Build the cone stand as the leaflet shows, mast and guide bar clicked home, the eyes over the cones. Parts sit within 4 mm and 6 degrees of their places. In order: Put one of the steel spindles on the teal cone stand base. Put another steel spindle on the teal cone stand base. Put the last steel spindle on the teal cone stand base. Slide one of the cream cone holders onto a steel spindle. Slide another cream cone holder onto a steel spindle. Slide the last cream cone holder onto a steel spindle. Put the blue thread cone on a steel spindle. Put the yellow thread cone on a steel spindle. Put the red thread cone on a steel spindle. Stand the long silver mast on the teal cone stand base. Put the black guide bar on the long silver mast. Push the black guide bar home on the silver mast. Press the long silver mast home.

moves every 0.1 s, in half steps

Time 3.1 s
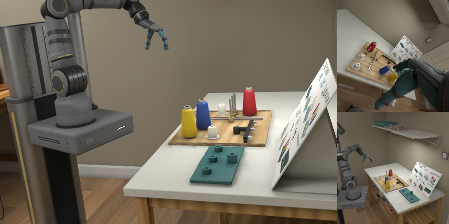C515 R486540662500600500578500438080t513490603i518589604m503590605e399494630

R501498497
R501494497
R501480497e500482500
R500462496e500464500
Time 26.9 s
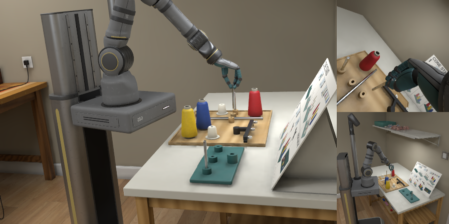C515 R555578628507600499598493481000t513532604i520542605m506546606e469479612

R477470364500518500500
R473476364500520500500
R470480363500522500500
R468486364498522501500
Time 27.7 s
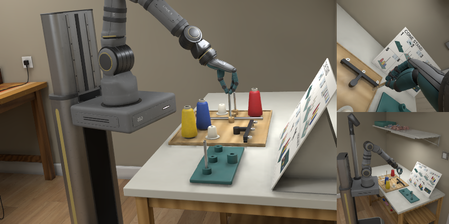C515 R544572581506600497590493457000t513532604i520542605m506546606e459477611

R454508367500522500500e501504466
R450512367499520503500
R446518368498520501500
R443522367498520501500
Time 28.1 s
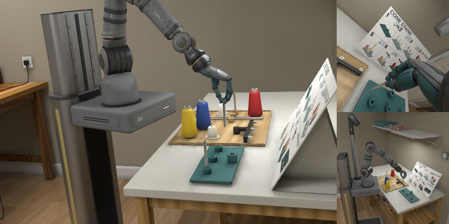C515 R536575559505600497584494447000t513532604i520542605m506546606e460478603

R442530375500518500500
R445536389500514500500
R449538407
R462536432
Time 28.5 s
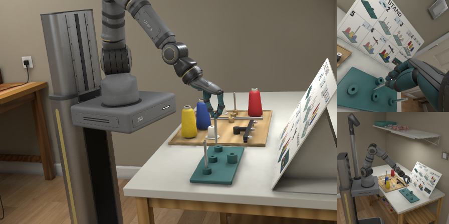C515 R527580540505600496580494440000t513532604i520542605m506546606e458481591

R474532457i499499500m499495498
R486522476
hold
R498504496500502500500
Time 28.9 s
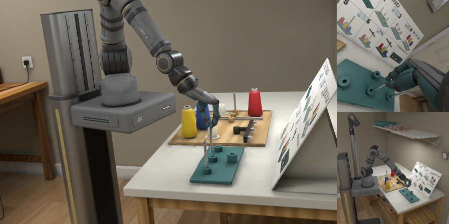C515 R524585534505600496579493440000t513532604i520543605m505545606e457484585

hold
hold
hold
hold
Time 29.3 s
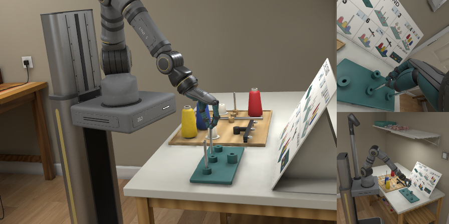C515 R524585534505600496579493439000t513532604i520543605m505545606e457484585

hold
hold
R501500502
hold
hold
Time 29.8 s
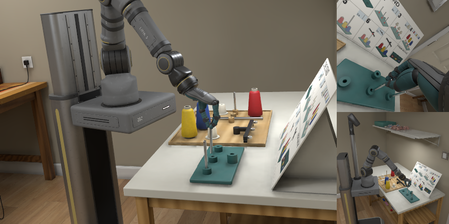C515 R524585535505600496579493439000t513532604i520543605m505545606e457484586

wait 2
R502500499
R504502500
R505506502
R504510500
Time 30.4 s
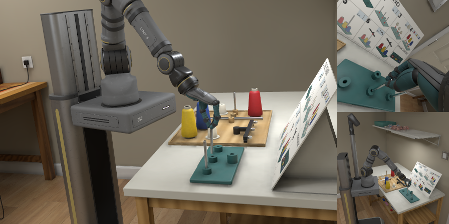C515 R524585535505600496579493439000t513532604i520543605m505545606e458484585

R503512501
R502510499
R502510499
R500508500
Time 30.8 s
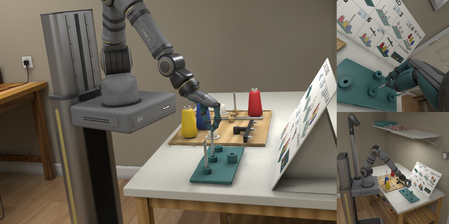C515 R525587535505600496579493439000t513532604i520543605m505545606e460484585

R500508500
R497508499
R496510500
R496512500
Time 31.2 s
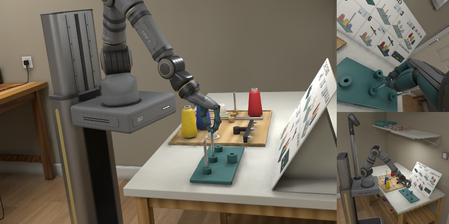C515 R524589535505600496579493439000t513532604i520543605m505545606e460485584

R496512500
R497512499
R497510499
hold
